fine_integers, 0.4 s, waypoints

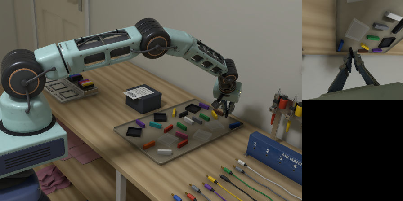R 832 -26 837, 51 30 -81, -51 86 0, 9. Base. Camera -236 -904 1533, 54 71 -45, 81 -58 6
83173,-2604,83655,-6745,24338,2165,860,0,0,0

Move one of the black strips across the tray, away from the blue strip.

75337,-907,86923,-6064,24466,1986,618,1,-3,0
